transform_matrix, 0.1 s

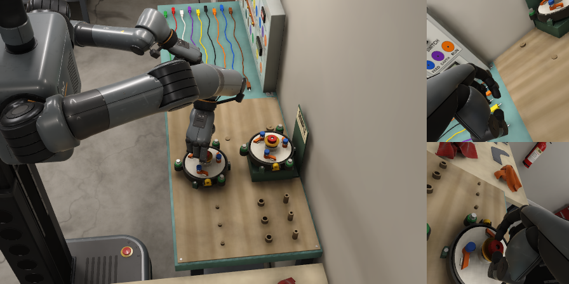R 444 11 72, 0 0 -100, -39 -92 0, 9, tips 17 28 107, 25 63 109, 6 44 72, -13 40 63. L 425 300 116, 0 0 -100, -100 -1 0, 9, tips 17 -28 108, 25 -64 109, 6 -44 75, -13 -40 66. Base. Camera 368 -922 1148, 7 67 -74, 99 -10 1
right matrix: 0.919 -0.394 -0.001 0.444 -0.394 -0.919 -0.001 0.011 0.000 0.001 -1.000 0.072; gripper: 0.009; thumb: 0.017 0.028 0.107; index: 0.025 0.063 0.109; middle: 0.006 0.044 0.072; ring: -0.013 0.040 0.063
left matrix: 0.012 -1.000 0.000 0.425 -1.000 -0.012 -0.002 0.300 0.002 0.000 -1.000 0.116; gripper: 0.009; thumb: 0.017 -0.028 0.108; index: 0.025 -0.064 0.109; middle: 0.006 -0.044 0.075; ring: -0.013 -0.040 0.066
base: 0.000 0.000 0.000

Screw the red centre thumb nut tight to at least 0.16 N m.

right matrix: 0.796 -0.605 -0.001 0.444 -0.605 -0.796 -0.001 0.012 0.000 0.001 -1.000 0.072; gripper: 0.000; thumb: 0.018 0.039 0.103; index: 0.024 0.051 0.103; middle: 0.006 0.044 0.069; ring: -0.013 0.040 0.061
left matrix: 0.014 -1.000 -0.001 0.425 -1.000 -0.014 -0.001 0.300 0.001 0.001 -1.000 0.117; index: 0.026 -0.064 0.109
